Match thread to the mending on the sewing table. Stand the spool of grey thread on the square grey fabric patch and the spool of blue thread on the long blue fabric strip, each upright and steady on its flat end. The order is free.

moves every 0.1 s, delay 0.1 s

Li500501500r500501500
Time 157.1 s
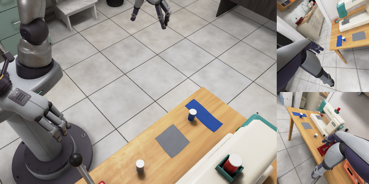C551 R432643339499600500594501467106t516488636i528615637m505616638r482616634 L509630444500600500406500533105t517512636i528385637m505384638r482384634

L500502495t500494501i499506501m500506500r501506500
L499505487t500489501i499511501m500512500r501512500
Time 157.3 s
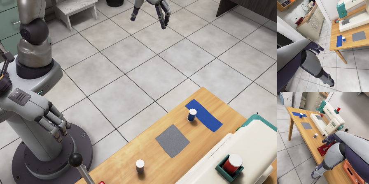C551 R432643339499600500594501467106t516488636i528615637m506616638r482616634 L509630444500600500406501533105t517512636i528386637m505385638r482385634

L498509475500501500500t500488501i499513500m500512500r501512500
L497512465500502500500t500488500i499511500m500512500r501512500
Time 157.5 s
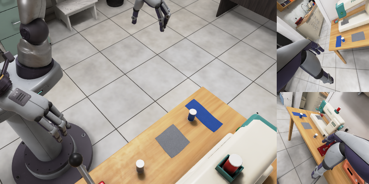C551 R432643339499600500594501467106t516488636i528615637m505616638r482616634 L509632440500600500406500533094t517504637i528394638m505393638r483393634

L497516458500503500500t500489500i499510500m500512500r501512500
L497518454500503500500t500489500i499512500m500512500r501512500
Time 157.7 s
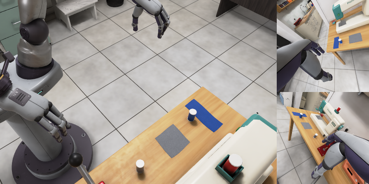C551 R432643339499600500594501467106t516488636i528615637m506616638r482616634 L508635431500600500406500535079t517497637i527401638m505400638r484400634

L496518452500503500500t500489500i499511500m500511500r501511500
L496518450499503500500t500496500i500501500m500501500r500504500
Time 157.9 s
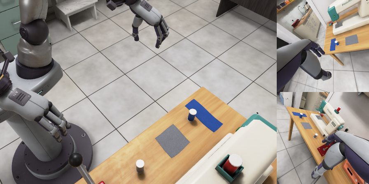C551 R432643339499600500594501467106t516488636i528615637m505616638r482616634 L507639421500600500407500537065t517490637i526409638m505408638r485408634

L496518451499504500500t501485498i500506499m500504499r500503500
L497518452499504500500t500499500i500502500m500503500
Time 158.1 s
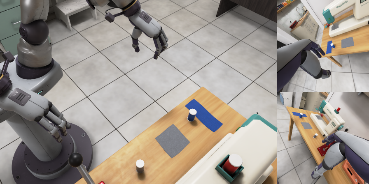C551 R432643339499600500594501467106t516488636i528615637m506616638r482616634 L507643410500600500408500539059t517486637i526410638m505410638r485411634

L497517453499504500500t500495500i500506500m500505500r500502500
L497517452500504500500t499504500i500500501m500501500
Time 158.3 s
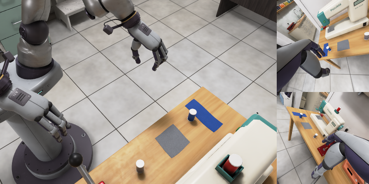C551 R432643339499600500594501467106t516488636i528615637m505616638r482616634 L506647400500600500409500542051t517481637i526414638m505413638r485412634

L496518452500504500500i500499500
L497518452499504500500
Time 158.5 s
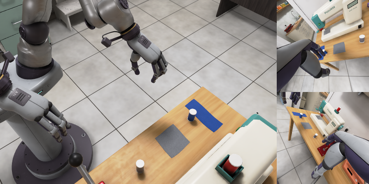C551 R432643339499600500594501467106t516488636i528615637m506616638r482616634 L505651389500600501411499545051t517482637i526415638m505414638r485413634

L497518451499504500500t500501500
L497517451499504499500
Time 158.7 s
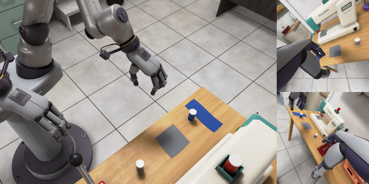C551 R432643339499600500594501467106t516488636i528615637m506616638r482616634 L504655378500600500412500548053t516483636i526414638m505413638r485413634

L496517451500504499500
L497517452500504500500
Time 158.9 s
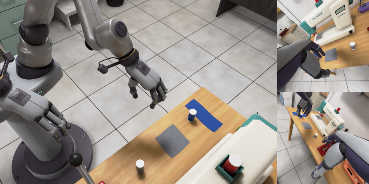C551 R432643339499600500594501467106t516488636i528615637m505616638r482616634 L503659368500600500414500550054t516483636i526413638m505413638r485413634

L497518451499504500500
L497518454499503500500
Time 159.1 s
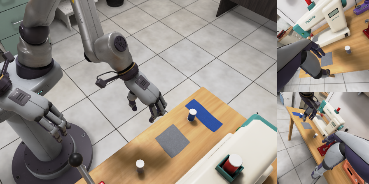C551 R432643339499600500594501467106t516488636i528615637m505616638r482616634 L503663357500600501415499553054t516483636i526413638m506413638r485413634

L497520454500503500500
L497522455
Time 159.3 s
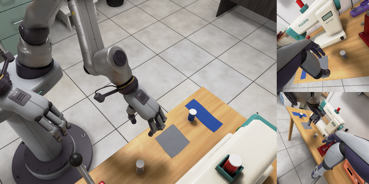C551 R432643339499600500594501467106t516488636i528615637m506616638r482616634 L502667346499600500416499555054t516483636i526413638m505413638r485413634

L497524457499502499500
L498526463
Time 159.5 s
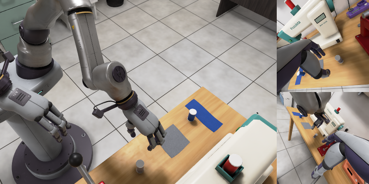C551 R432643339499600500594501467106t516488636i528615637m506616638r482616634 L501672337499600501417499556054t516483636i526413638m506413638r485413634

L498524473
L499520485
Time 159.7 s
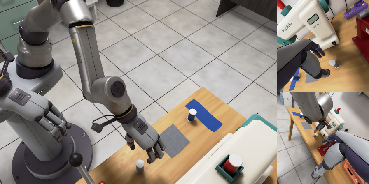C551 R432643339499600500594501467106t516488636i528615637m506616638r482616634 L501678329500600500418500557054t516483636i526413638m505413638r485413634

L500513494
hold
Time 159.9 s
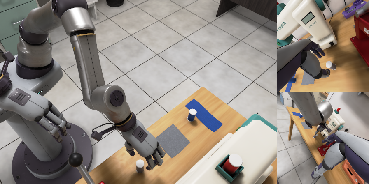C551 R432643339499600500594501467106t516488636i528615637m505616638r482616634 L500682327500600500418500557054t516483636i526413638m506413638r485413634

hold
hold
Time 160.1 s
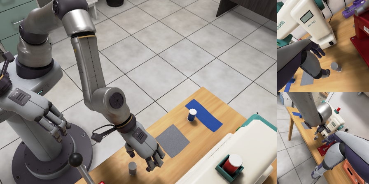C551 R432643339499600500594501467106t516488636i528615637m505616638r482616634 L500683327500600500418500557054t516483636i526413638m506413638r485413634

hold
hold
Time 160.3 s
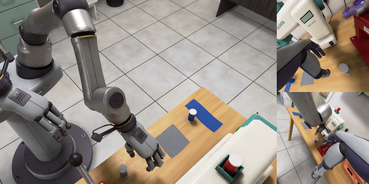C551 R432643339499600500594501467106t516488636i528615637m506616638r482616634 L500682327500600500418500557054t516483636i526413638m506413638r485413634

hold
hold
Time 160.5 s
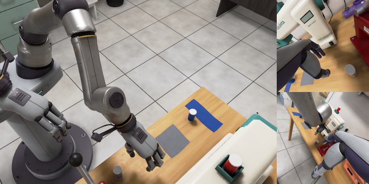C551 R432643339499600500594501467106t516488636i528615637m505616638r482616634 L500682327500600500418500557054t516483636i526413638m506413638r485413634

hold
L495498499497504502500
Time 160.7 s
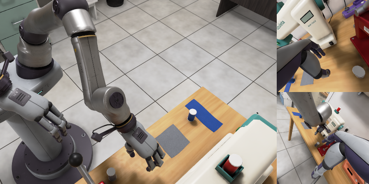C551 R432643339499600500594501467106t516488636i528615637m506616638r482616634 L500682327500600500418500557054t516483636i526413638m506413638r485413634

L490497499494508504500
L488496500491510506500
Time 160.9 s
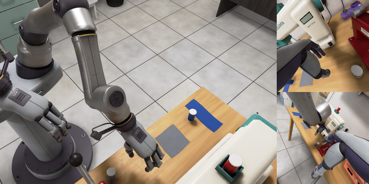C551 R432643339499600500594501467106t516488636i528615637m505616638r482616634 L499682326498600497420501560054t516483636i526413638m506413638r485413634

L488497499490510507500
L489497500490510508500
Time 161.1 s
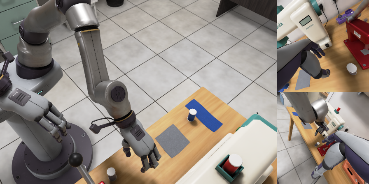C551 R432643339499600500594501467106t516488636i528615637m506616638r482616634 L496681326494599490425502566054t516483636i526413638m505413638r485413634

L489499500491511509500
L490499499491511509500
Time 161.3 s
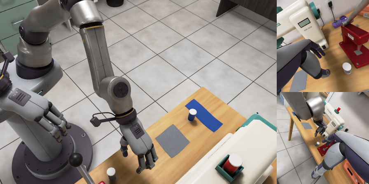C551 R432643339499600500594501467106t516488636i528615637m505616638r482616634 L493680325487598484430502571054t516483636i526413638m505413638r485413634

L489500498491511510500
L490501498492511510500
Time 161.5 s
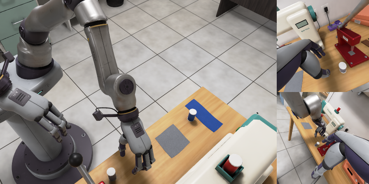C551 R432643339499600500594501467106t516488636i528615637m505616638r482616634 L491680325479595479436502577054t516483636i526413638m506413638r485413634

L490503497494511510500
L489506497496512510500
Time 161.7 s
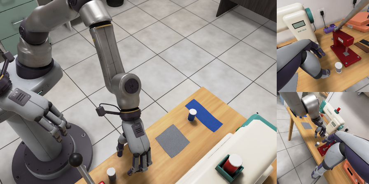C551 R432643339499600500594501467106t516488636i528615637m506616638r482616634 L488680324470592476443503582054t516483636i526413638m506413638r485413634

L489508497496512509500
L490510496497509507500
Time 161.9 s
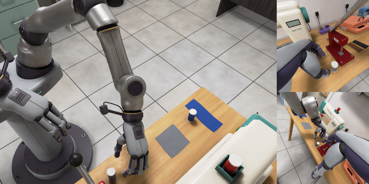C551 R432643339499600500594501467106t516488636i528615637m506616638r482616634 L485682324462589477451501587054t516483636i526413638m506413638r485413634

L492511496499506505500
L495507497
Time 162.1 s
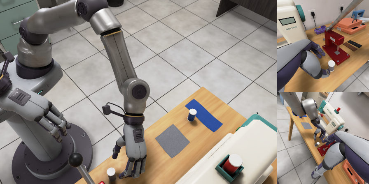C551 R432643339499600500594501467106t516488636i528615637m506616638r482616634 L483684323456587478456500590054t516483636i526413638m505413638r485413634

hold
hold
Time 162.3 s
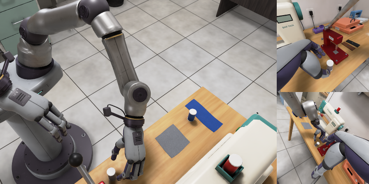C551 R432643339499600500594501467106t516488636i528615637m505616638r482616634 L482685322455587479457500590054t516483636i526413638m505413638r485413634

hold
L496506498
L492512496
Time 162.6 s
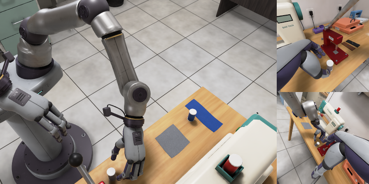C551 R432643339499600500594501467106t516488636i528615637m505616638r482616634 L482685322455587479457500590054t516483636i526413638m505413638r485413634

L488518495
L488520495
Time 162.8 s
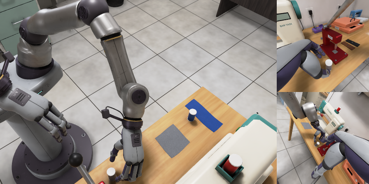C551 R432643339499600500594501467106t516488636i528615637m506616638r482616634 L480687321455587479457500590054t516483636i526413638m505413638r485413634

L490518495
L494512497
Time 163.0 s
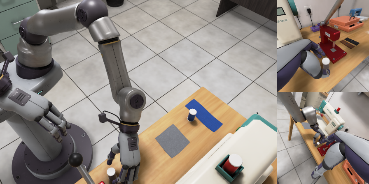C551 R432643339499600500594501467106t516488636i528615637m505616638r482616634 L477692320455586479457500590054t516483636i526413638m506413638r485413634

L497506499
hold
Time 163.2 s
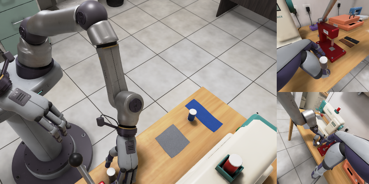C551 R432643339499600500594501467106t516488636i528615637m506616638r482616634 L476695320455587479457500590054t516483636i526413638m506413638r485413634

L500500500
hold
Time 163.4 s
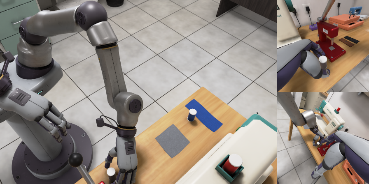C551 R432643339499600500594501467106t516488636i528615637m506616638r482616634 L476695320455587479457500590054t516483636i526413638m505413638r485413634

Lt500497500i500503500m500502500r500503500
Lt500492500i499509500m500508500r501509500
Lt500488500i499512500m500512500r501512500
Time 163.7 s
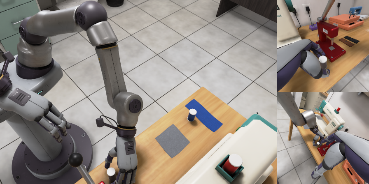C551 R432643339499600500594501467106t516488636i528615637m505616638r482616634 L476695320455587479457500590051t516482637i526415638m505414638r485415634

Lt500489500i499513500m500512500r501512500
Lt500490500i499511500m500512500r501511500
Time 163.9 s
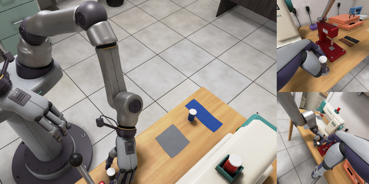C551 R432643339499600500594501467106t516488636i528615637m505616638r482616634 L476695320455587479457500590035t516474637i525424638m505423638r486423634

Lt500492500i499506500m500505500r501506500
Lt500502500i500501500m500499500r500504500
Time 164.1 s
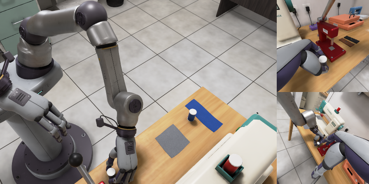C551 R432643339499600500594501467106t516488636i528615637m505616638r482616634 L476695320455587479457500590024t517470637i524431638m506429638r487430634

Lt500497499i500503499m500501499r500504500
Lt501491497i500506498m500504498
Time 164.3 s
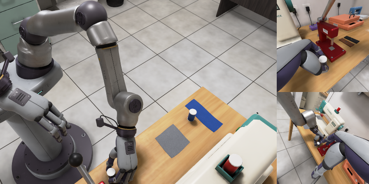C551 R432643339499600500594501467106t516488636i528615637m506616638r482616634 L476695320455587479457500590025t517470637i524431638m505427638r487432634

Lt501486496i499509497m500505498
L500499500t500492498i500505498m500503499
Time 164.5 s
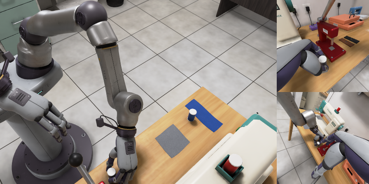C551 R432643339499600500594501467106t516488636i528615637m505616638r482616634 L476695320455587479457500590022t517469636i524432638m506428637r487434634

L500491500t500492498i500506498m500504499r500502500
L500483500
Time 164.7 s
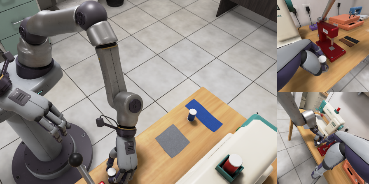C551 R432643339499600500594501467106t516488636i528615637m506616638r482616634 L476695320455587479457500590021t517468636i524432637m505428637r487435634

L500480500
L500482500
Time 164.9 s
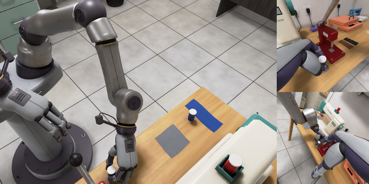C551 R432643339499600500594501467106t516488636i528615637m505616638r482616634 L476690320455587479457500590021t517468636i524433637m505429638r487436634

L500489500
hold
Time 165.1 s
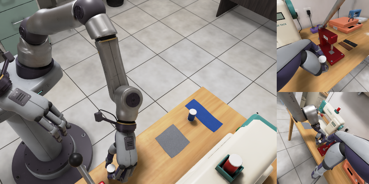C551 R432643339499600500594501467106t516488636i528615637m506616638r482616634 L476687320455587479457500590021t517468636i524433637m506429638r487436634

hold
L500500500
L501500501
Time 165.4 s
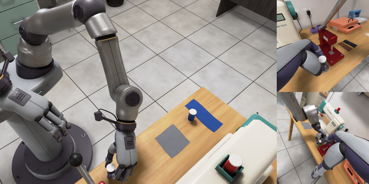C551 R432643339499600500594501467106t516488636i528615637m506616638r482616634 L476686320455587479457500590021t517468636i524433637m506429638r487436634

L507499505
L515499509500499500500
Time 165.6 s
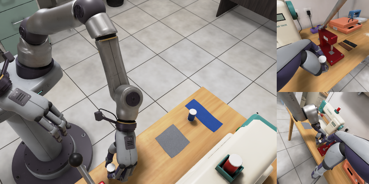C551 R432643339499600500594501467106t516488636i528615637m505616638r482616634 L476686320455587479457500590021t517468636i524433637m506429638r487436634

L524498516500496500500
L531497521500495500500
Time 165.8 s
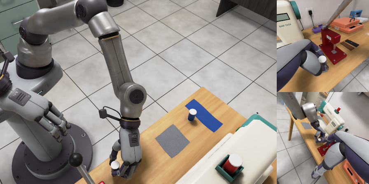C551 R432643339499600500594501467106t516488636i528615637m506616638r482616634 L480686322455587478456500590021t517468636i524433637m505429638r487436634

L538497526500493500500
L539498527500492500500
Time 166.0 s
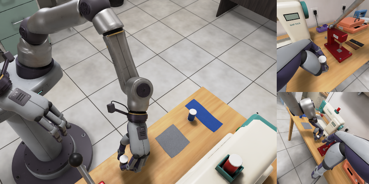C551 R432643339499600500594501467106t516488636i528615637m506616638r482616634 L488685328456587476452500588021t517468636i524433637m505429638r487436634

L541496528500491500500
L541496528500490500500
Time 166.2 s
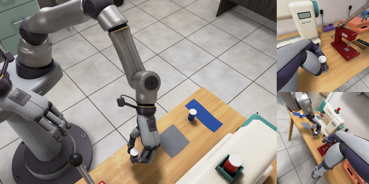C551 R432643339499600500594501467106t516488636i528615637m505616638r482616634 L497685334458587473446500584021t517468636i524433637m505429638r487436634

L541497528500490500500
L540499527500491500500
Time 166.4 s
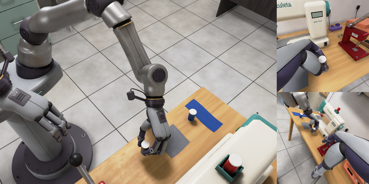C551 R432643339499600500594501467106t516488636i528615637m506616638r482616634 L506684340460587470440500580021t517468636i524433637m506429638r487436634

L540500527500492500500
L540502528500493500500
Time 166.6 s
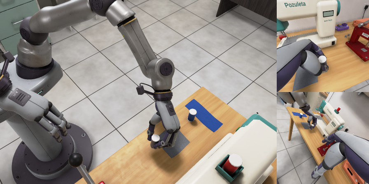C551 R432643339499600500594501467106t516488636i528615637m505616638r482616634 L515684345462587467435500576021t517468636i524433637m506429638r487436634

L536505524500494500500
L530508520500496499500
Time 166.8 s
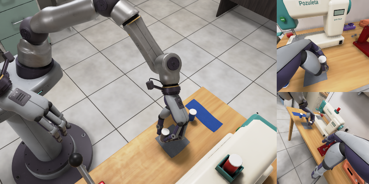C551 R432643339499600500594501467106t516488636i528615637m505616638r482616634 L523684352464586465431500572021t517468636i524433637m506429638r487436634

L519514512
L510518506500499500500
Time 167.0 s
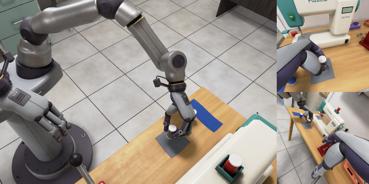C551 R432643339499600500594501467106t516488636i528615637m505616638r482616634 L529686355465587464429500571021t517468636i524433637m505429638r487436634

L503518502
L501516501
